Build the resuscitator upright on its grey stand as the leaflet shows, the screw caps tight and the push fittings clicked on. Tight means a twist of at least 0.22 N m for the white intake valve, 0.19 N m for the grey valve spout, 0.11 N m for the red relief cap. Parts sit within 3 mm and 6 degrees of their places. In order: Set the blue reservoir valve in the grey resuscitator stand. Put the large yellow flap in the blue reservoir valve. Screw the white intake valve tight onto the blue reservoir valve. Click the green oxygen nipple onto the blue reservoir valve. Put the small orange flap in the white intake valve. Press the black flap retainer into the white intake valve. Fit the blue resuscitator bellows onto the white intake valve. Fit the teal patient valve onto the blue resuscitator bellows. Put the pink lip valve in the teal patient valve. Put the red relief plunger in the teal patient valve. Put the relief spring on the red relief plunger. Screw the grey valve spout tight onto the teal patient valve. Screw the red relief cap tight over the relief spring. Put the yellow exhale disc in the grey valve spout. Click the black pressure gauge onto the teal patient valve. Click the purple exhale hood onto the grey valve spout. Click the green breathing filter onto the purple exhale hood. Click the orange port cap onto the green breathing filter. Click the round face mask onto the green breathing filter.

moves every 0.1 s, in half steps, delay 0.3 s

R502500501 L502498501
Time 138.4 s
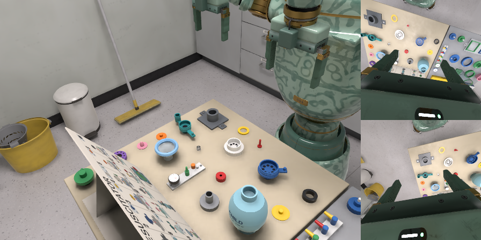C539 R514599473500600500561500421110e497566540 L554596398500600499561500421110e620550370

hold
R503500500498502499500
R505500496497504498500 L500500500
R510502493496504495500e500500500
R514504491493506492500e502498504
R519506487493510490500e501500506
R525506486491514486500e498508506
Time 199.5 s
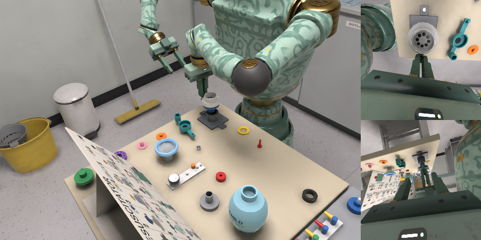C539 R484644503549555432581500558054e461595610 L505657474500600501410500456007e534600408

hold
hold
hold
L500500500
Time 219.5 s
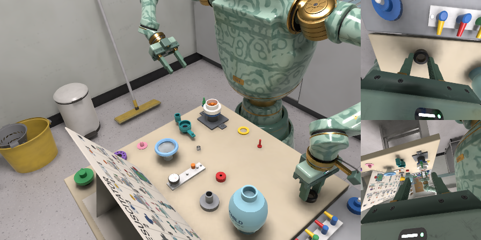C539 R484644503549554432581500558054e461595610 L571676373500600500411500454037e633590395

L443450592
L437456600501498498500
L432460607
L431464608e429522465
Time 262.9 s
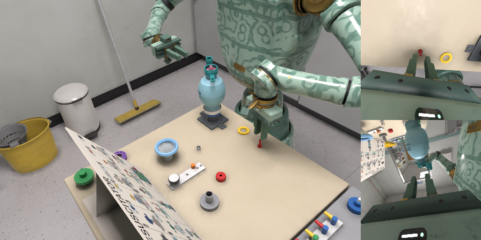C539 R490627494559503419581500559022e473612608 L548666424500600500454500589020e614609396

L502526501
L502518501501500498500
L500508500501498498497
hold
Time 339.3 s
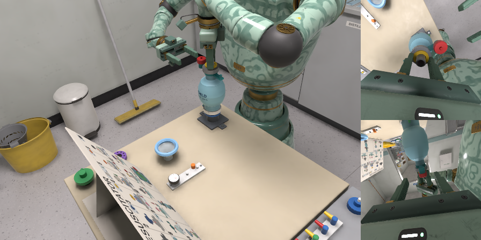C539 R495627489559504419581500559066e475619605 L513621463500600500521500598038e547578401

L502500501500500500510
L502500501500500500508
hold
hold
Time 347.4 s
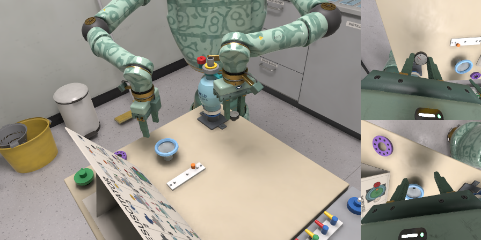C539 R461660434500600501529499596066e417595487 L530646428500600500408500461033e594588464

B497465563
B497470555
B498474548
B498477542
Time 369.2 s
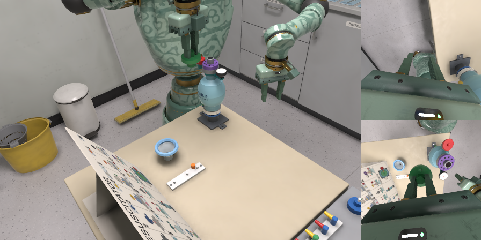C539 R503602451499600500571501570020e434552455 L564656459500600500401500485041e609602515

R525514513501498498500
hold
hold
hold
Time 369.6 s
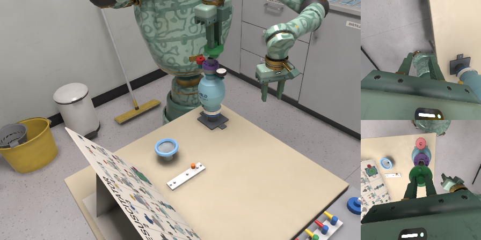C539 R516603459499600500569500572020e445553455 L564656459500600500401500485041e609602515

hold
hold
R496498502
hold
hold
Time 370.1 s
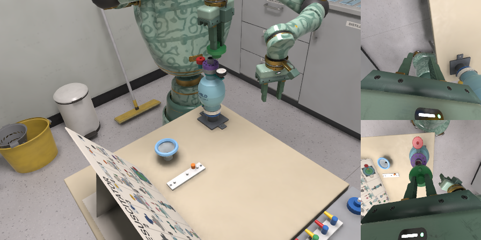C539 R517603459500600500569500572020e445553455 L564656459500600500401500485041e609602515

hold
R487500511
R477502521
R475504521500498500500
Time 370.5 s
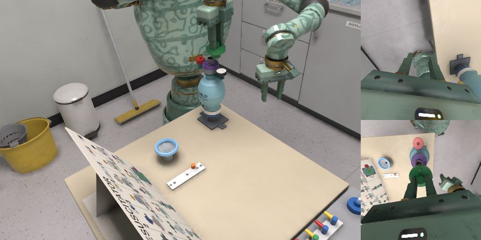C539 R516603459500600500569500572020e445553455 L564656459500600500401500485041e609602515

R481506516
R491508509
R498508503
R500508500
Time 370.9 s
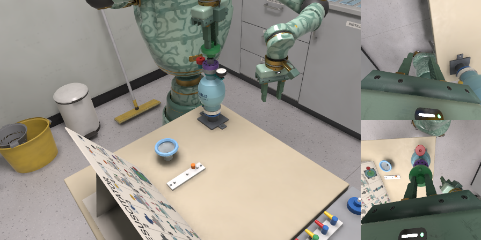C539 R512604463500600500569500573020e440553455 L563656459500600500401500485041e609602515

R500510500
R499516502
R500520503
R500516500
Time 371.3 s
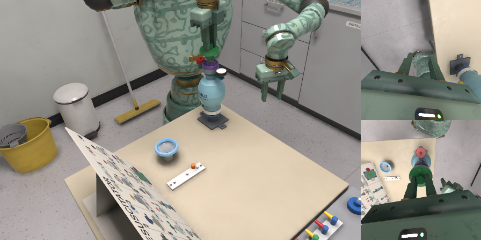C539 R512607463500600500569500573020e440554454 L564656459500600500401500485041e609602515

R499508502
R499508502
R499510502
R500510500
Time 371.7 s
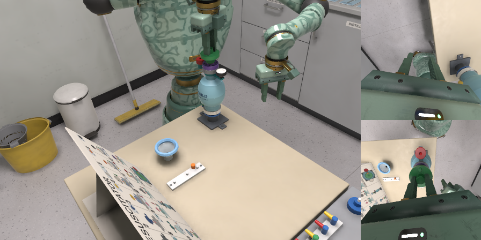C539 R512610463500600500569500573020e440556454 L564656459500600500401500485041e609602515

R500512500
hold
hold
R497520500
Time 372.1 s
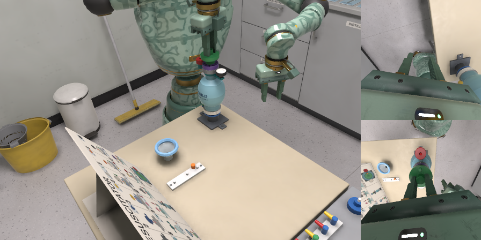C539 R512610463500600500569500573020e441557454 L563656459500600500401500485041e609602515

R497530500
R498532499
R498530499
R498518499
R497504500
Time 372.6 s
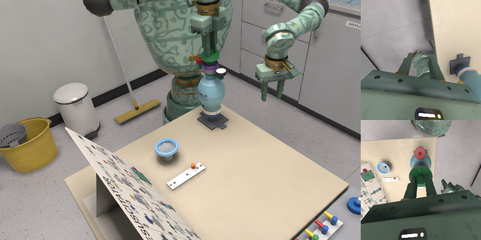C539 R512611463501600499569500573020e440557454 L563656459500600500401500485041e609602515

R497496500
R497488500
R499486502
hold
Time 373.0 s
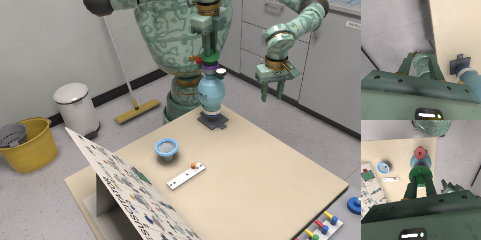C539 R512611463500600500569500573020e440557454 L564656459500600500401500485041e609602515

hold
hold
R499502502
R499506502e502514497
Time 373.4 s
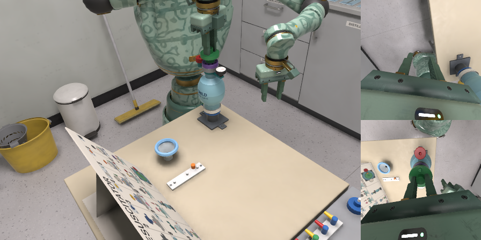C539 R512609463500600500569500573020e440556454 L564656459500600500401500485041e609602515

R499506502e504510498
R499504502500500500510
R499500502500500500509
hold
hold
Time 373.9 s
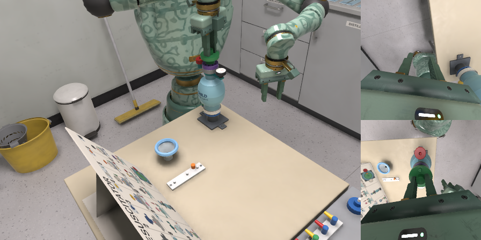C539 R512611463500600500569500573020e440557454 L564656459500600500401500485041e609602515

hold
R499492502
R499484502
R500474500
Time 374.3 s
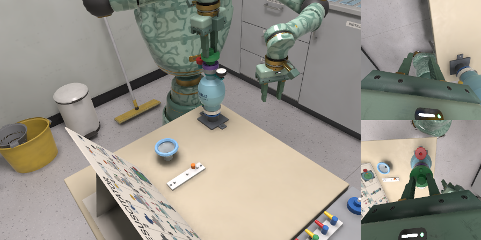C539 R512611463500600500569500573029e440557454 L564656459500600500401500485041e609602515

R499466494
R489458465499492502500
R478462432500484500494
R472504416500480500500
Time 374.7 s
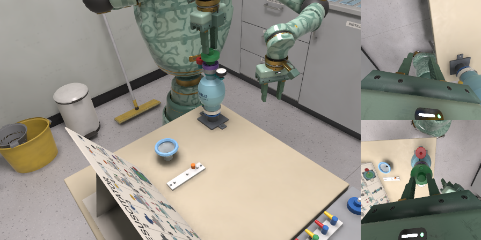C539 R512606462500600500568500573029e440554455 L564656459500600500401500485041e609602515

R472556416500480500500
R476590421500482500500e482590484
R479602427498484499500e484596488
R478608432497484500500e489594495
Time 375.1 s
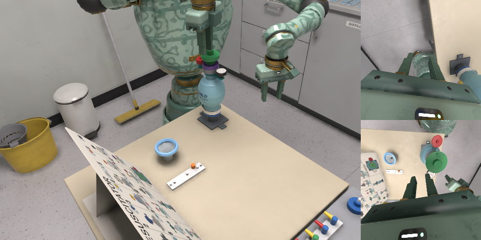C539 R506607446500600501558500581023e435559453 L563656459500600500401500485041e609602515

R478608432497486500500
R479608433498486499500
R479606433498484499500
R481608431498484499500
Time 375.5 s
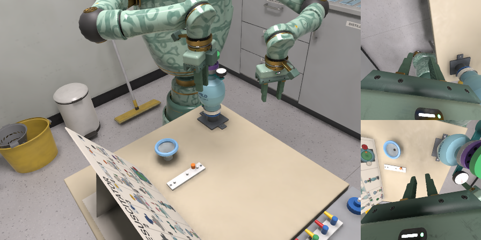C539 R501629431500600501548500587023e433578452 L564656459500600500401500485041e609602515

R482606433498486499500
R481602434496486499500
R480594439496486499500
R485574452496488499500
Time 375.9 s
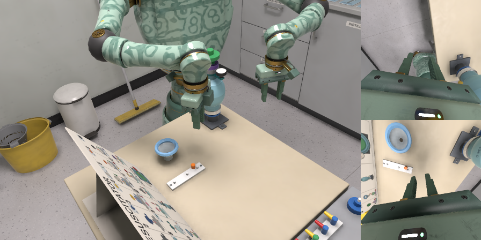C539 R496654415500600501537499593023e436593454 L563656459500600500401500485041e609602515

R492554470498492499500
R498528486
hold
hold
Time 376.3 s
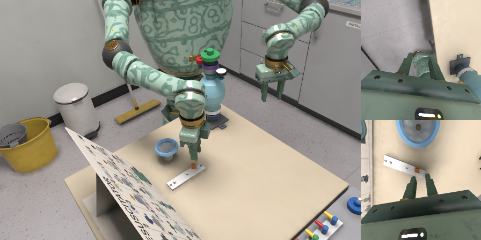C539 R493668406500600501530499595023e443601456 L563656459500600500401500485041e609602515

R502500501497500500500
hold
hold
R489502502500504500500
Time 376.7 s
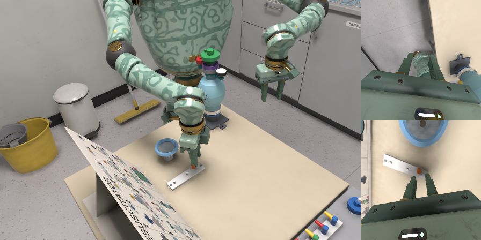C539 R493669405500600500530500595023e444602457 L563656459500600500401500485041e609602515

R479504502500506500500
R484510501
R494514501
R502518501
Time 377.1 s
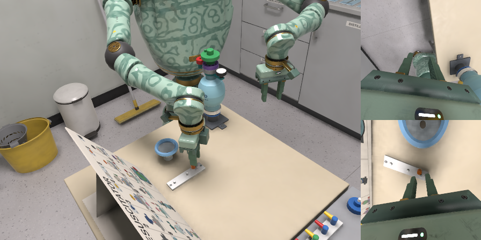C539 R491670406500600500532500595023e442602457 L564656459500600500401500485041e609602515

R502520501
R499514502
R499506502500500500495
hold
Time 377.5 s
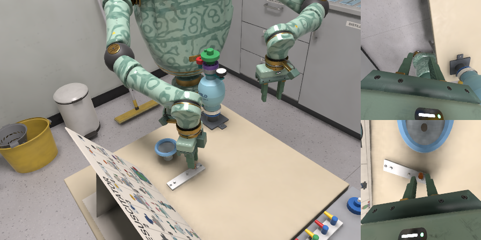C539 R491674406500600500532500595023e443604457 L564656459500600500401500485041e609602515

R500500500500500500495
hold
R500500500500502500496
hold
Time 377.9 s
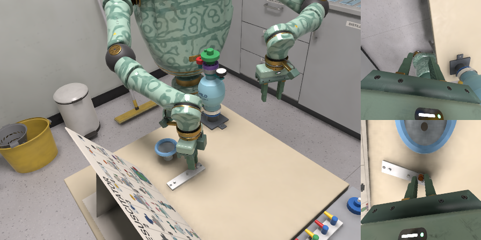C539 R491675406500600500532500595013e443604458 L564656459500600500401500485041e609602515

R500496503
R500482503
R499466504500500500497
R505442521500502500497
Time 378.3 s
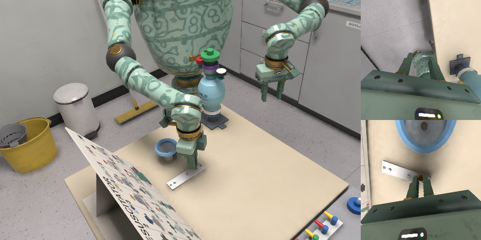C539 R491674406500600500533500594012e443604457 L564656459500600500401500485041e609602515

R511422543500506500497
R516412559500510500497
R519408566500510500497e465452487
R519404569503510500497
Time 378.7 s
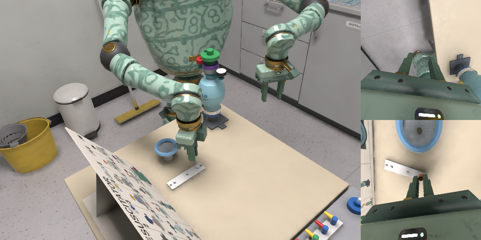C539 R492661412500600499536501593012e437600456 L563656459500600500401500485041e609602515

R519402569503512500497
R518402567502512501497
R519402566502510501497
R521400567502510501497
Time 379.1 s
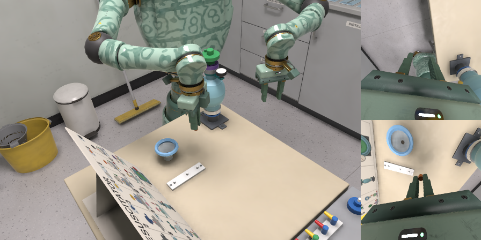C539 R497640425501600499544501590012e430589453 L564656459500600500401500485041e609602515

R521402567504510501497
R519402569504512501497
R519404569502512501497
R520406571502512501505
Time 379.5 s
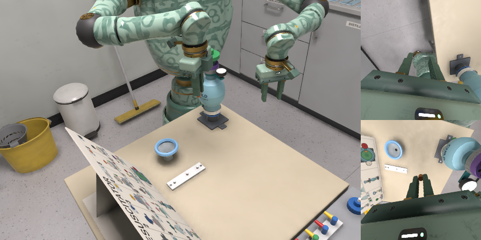C539 R501622437500600499549501587012e430574452 L564656459500600500401500485041e609602515

R523414576502512501500
R524446579502512501500e525444510
R524478579500512500500e526466509
R520504564501510498500e525488503
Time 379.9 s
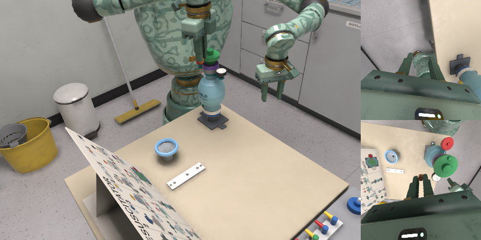C539 R505603452500600499557501582012e434556454 L563656459500600500401500485041e609602515

R513518544501508498500
R506514522
hold
hold
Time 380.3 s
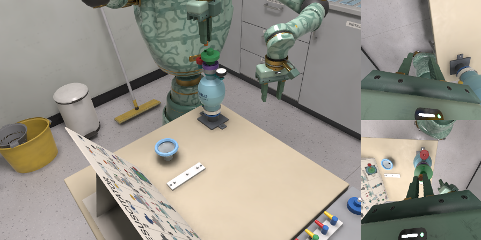C539 R510602465500600499563500578012e439552455 L564656459500600500401500485041e609602515

R499500502
R499502502500500500490
R495508506
R491514509502500501500
R492512507
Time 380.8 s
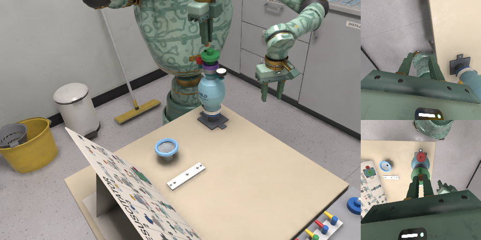C539 R510603466500600500563500577012e439552455 L563656459500600500401500485041e609602515

R498510503
R499510502
R499510502
R499510502
